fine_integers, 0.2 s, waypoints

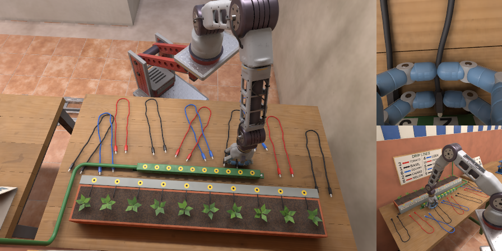R 729 -303 -6, 0 -1 -100, 78 62 0, 0, tips 18 -9 126, 18 6 125, -18 11 127, -18 -12 127. Base. Camera 810 -717 939, -33 36 -87, 72 69 1
72916,-30250,-570,13633,28269,-88,0,1846,-936,12601,1842,612,12506,-1842,1124,12707,-1842,-1202,12735,0,0,0

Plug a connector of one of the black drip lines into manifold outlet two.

72917,-30248,-272,13633,28280,-75,0,1845,265,12017,1842,-1174,11421,-1842,-1273,11261,-1842,1298,11287,2,1,0
